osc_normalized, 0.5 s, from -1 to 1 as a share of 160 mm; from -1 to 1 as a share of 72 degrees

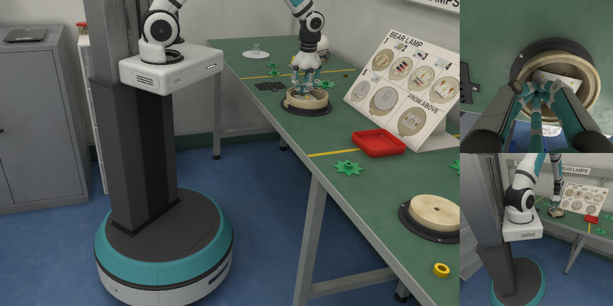R 421 371 851, 0 0 -100, 20 -98 0, 9, tips 0 -12 147, 12 -4 146, 7 10 147, -8 10 147, -12 -4 147. Base. Camera 971 -932 1387, -48 71 -51, 82 57 2

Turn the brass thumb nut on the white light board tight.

[0.000, 0.002, -0.001, 0.001, 0.000, -0.529, 0.92, 0.000, 0.000, 0.000, 0.000, 0.000, 0.000, 0.000, 0.000, 0.000, 0.000, 0.000, 0.000, 0.000, 0.000, 0.000, 0.000, 0.000, 0.000]
